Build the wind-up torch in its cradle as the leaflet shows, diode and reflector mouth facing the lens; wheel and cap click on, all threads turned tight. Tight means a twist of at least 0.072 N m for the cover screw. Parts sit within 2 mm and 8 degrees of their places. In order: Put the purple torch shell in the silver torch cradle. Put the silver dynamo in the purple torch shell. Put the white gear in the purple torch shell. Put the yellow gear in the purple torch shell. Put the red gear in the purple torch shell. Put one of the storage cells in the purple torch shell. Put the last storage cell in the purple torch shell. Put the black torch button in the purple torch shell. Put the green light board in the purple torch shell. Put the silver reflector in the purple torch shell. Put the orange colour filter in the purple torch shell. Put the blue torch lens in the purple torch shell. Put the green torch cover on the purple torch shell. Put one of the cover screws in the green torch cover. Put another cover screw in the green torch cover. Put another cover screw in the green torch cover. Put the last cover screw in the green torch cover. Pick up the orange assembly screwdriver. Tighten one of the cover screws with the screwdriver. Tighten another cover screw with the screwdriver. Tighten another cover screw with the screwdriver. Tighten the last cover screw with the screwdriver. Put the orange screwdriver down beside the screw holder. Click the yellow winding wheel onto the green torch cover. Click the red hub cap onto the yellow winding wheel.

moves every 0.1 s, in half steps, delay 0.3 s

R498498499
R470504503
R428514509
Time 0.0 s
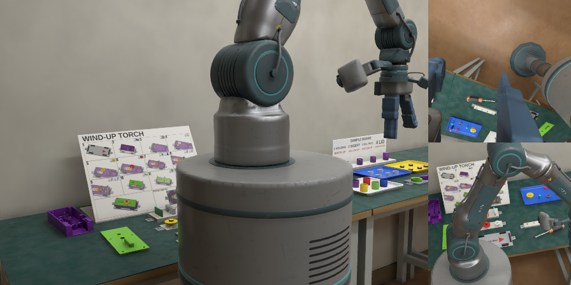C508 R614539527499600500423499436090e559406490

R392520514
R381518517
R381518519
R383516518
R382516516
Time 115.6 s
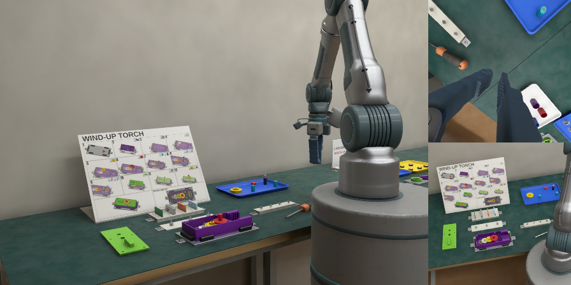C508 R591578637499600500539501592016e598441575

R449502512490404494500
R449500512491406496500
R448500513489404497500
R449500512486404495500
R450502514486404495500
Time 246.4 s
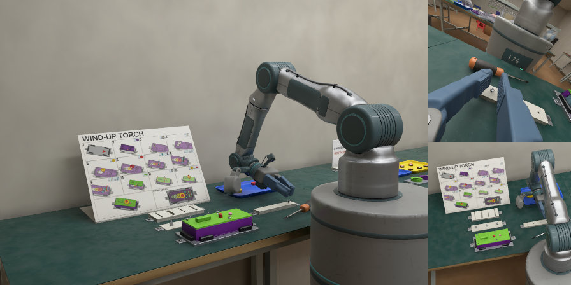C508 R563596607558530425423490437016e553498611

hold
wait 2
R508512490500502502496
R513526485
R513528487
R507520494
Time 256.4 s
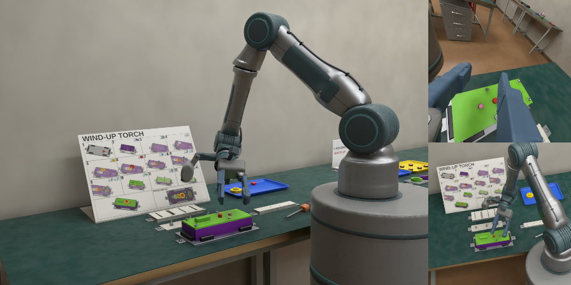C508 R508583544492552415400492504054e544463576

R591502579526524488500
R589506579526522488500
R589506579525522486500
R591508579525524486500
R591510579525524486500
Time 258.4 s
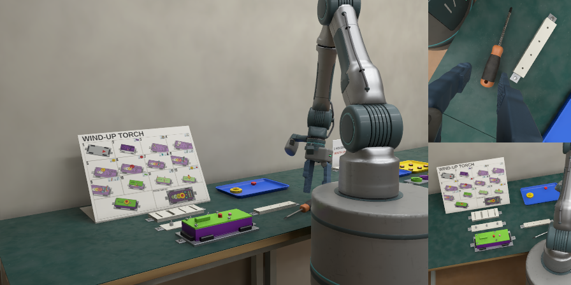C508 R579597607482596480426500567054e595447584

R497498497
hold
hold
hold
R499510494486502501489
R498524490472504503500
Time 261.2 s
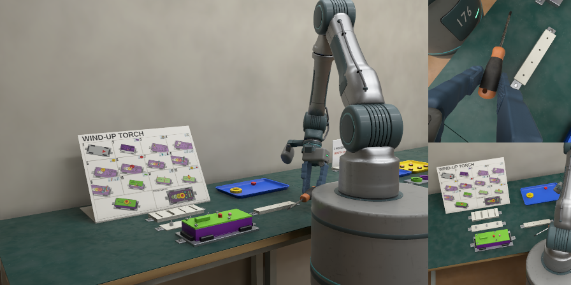C508 R577595606483591461420510559033e594453592

R428448552526446506500
R423456556526444506500
R420466559528444506500
R418476559528444506500
R416486560528444506500
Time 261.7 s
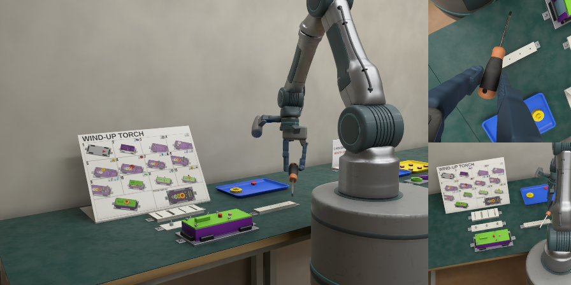C508 R561579617495598480401498514033e586442575

R414498562528444504500
R424514553526448504500
R444534540522456505500
R466534523517468504500
R488520509
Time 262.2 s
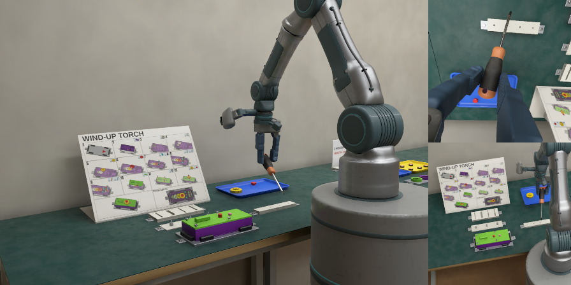C508 R540575633497600502407497463033e577443573

hold
hold
R501498498500500500500
R503504495
R508514490
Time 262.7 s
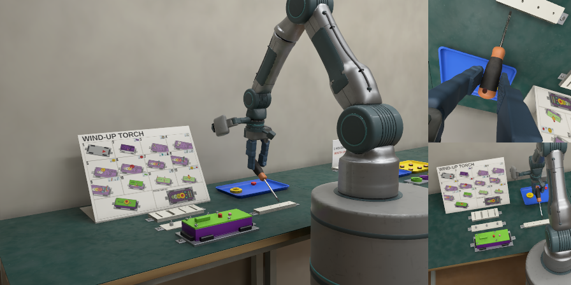C508 R534581637493599510416500446033e572447576

R513518485
R514514482
R510504483
R510496483498500499500
R513490478495500497500
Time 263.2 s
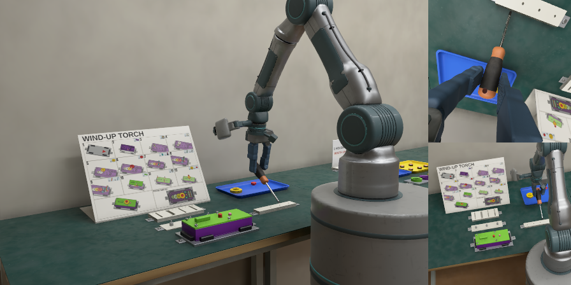C508 R535584636493599511416500446033e572447577

R520482471493500496500
R525474459492500494500
R531468449490500494500
R537466442490500492500
R544468434488500493500
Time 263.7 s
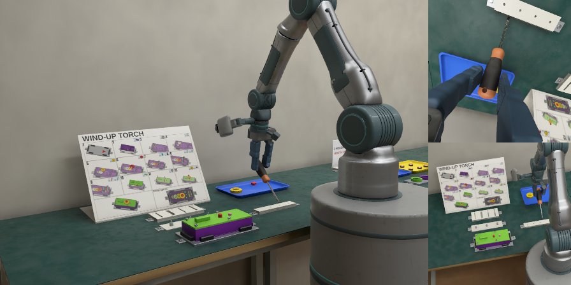C508 R537580633493599511416500446033e574445573

R546474427488502493500
R547480423488502495500
R545490423488500495500
R543498430488500495500
R533504443
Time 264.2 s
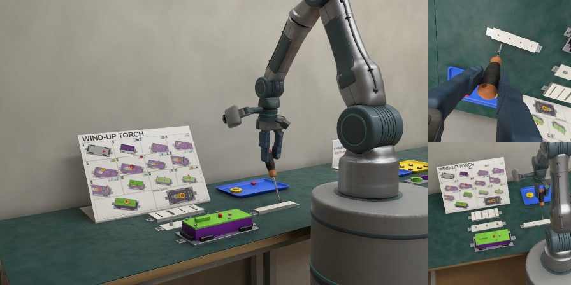C508 R546570620497600506416501446033e581438561

R525508459491500496500
R516508473
hold
hold
hold
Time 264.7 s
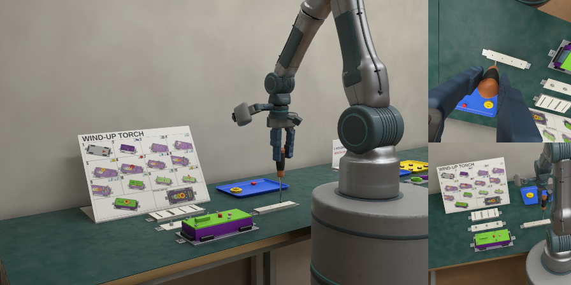C508 R553568607499600502416500446033e587434551

R503502497498502499490
R502494500
R500468500
R500442500498500499500
R500426498
R501432496500492500500
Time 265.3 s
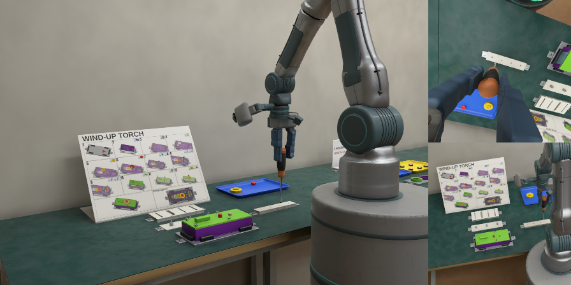C508 R554568607500600501416500446032e588433551

R499448488500458500500
R494466477500420500500
R483480465500398500500
R470490454500394498500
R453494443500394498500
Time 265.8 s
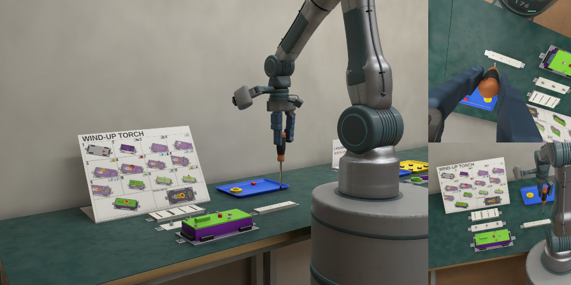C508 R554553606500600500422500437032e593431542

R441496434498394500500
R429496429498394500500
R422498424498394500500
R413498420498394500500
R406498420498394500500
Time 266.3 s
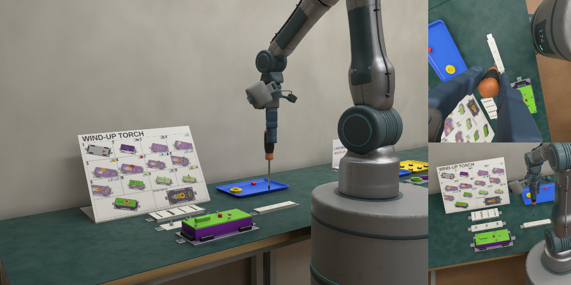C508 R545551594501600500503500400032e595430536

R402498419498394500500
R400498419498394500500
R399498424499394502500
R400498427499392502500
R404500435499392502500
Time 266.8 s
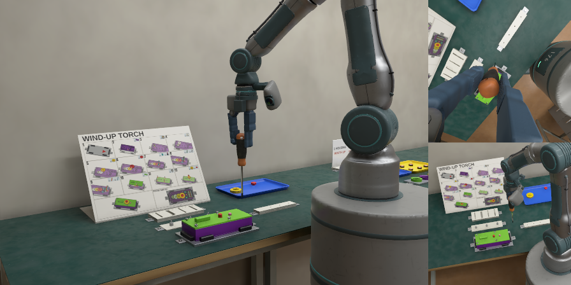C508 R523551574501600501583499444032e589431535

R409500440498394500500
R420500449498394500500
R430500457499394502500
R448500471499394502500
R463500482500402502500
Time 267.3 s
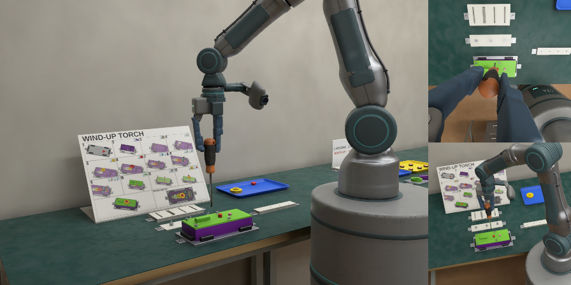C508 R498551557501600500594499535032e574434536

R479500491500436502500
hold
hold
hold
hold
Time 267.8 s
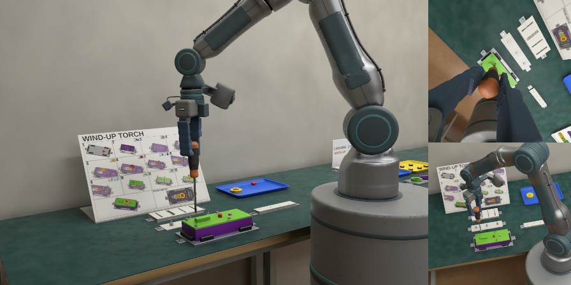C508 R485552549501600500537500593032e564437535

hold
R506496501
hold
hold
hold
R491500496
